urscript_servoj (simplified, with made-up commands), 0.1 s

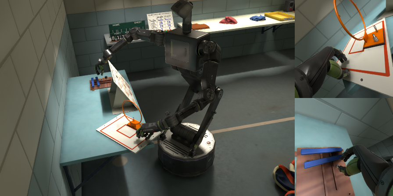R joints 98 97 -128 76 53 -43 79, 297 -751 788, 2 -1 -100, 30 -95 1, 21, tips 15 29 125, 23 64 125, 6 65 125, -10 40 66, -21 39 59. L joints 39 21 -31 54 89 -45 -68, 630 136 739, 26 -31 -91, -57 71 -41, 30, tips 15 -25 124, 24 -69 125, 6 -70 125, -10 -40 66, -22 -39 59. Torso joints 381. Base. Camera 1428 1037 1724, -59 -62 -51, -70 71 -6
right: servoj([1.7126, 1.6997, -2.2280, 1.3338, 0.9322, -0.7445, 1.3709])
right: rq_move(200)
right: set_thumb([0.015, 0.029, 0.125])
right: set_index([0.023, 0.064, 0.125])
right: set_middle([0.006, 0.065, 0.125])
right: set_ring([-0.010, 0.040, 0.066])
right: set_little([-0.021, 0.039, 0.059])
left: servoj([0.6894, 0.3657, -0.5357, 0.9396, 1.5473, -0.7847, -1.1787])
left: rq_move(176)
left: set_thumb([0.015, -0.025, 0.124])
left: set_index([0.024, -0.069, 0.125])
left: set_middle([0.006, -0.070, 0.125])
left: set_ring([-0.010, -0.040, 0.066])
left: set_little([-0.022, -0.039, 0.059])
set_torso([0.381])
set_base([0.000, 0.000, 0.0000])

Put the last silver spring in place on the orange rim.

right: servoj([1.6017, 1.6641, -2.1916, 1.2826, 0.9758, -0.6962, 1.3795])
right: set_index([0.023, 0.065, 0.125])
left: servoj([0.6816, 0.3603, -0.5322, 0.9235, 1.5543, -0.7849, -1.1998])
left: rq_move(141)
left: set_thumb([0.016, -0.012, 0.125])
left: set_little([-0.021, -0.039, 0.060])
set_base([0.000, 0.000, 0.0001])
